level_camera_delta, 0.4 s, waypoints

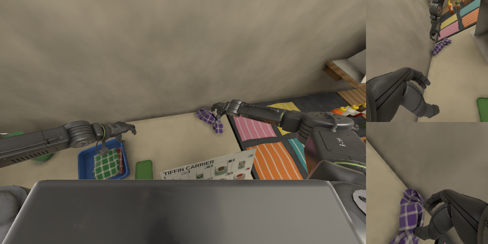R 208 654 437, -1 100 0, -35 0 94, 45, tips 12 10 105, 20 68 106, 5 68 105, -8 34 56, -17 33 50. L -257 534 227, 0 100 0, -64 0 -77, 45, tips 12 -10 105, 20 -68 106, 5 -68 105, -8 -34 55, -18 -32 50. Base. Head 0 60. Camera 1576, 0 87 50, 100 0 0

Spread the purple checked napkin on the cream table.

R492531509501500500501t500500500i500500500m500500500r500500500l500500499 L500500500500500500501t500500500i500500500m500500500l500500500 B500500500 E501500
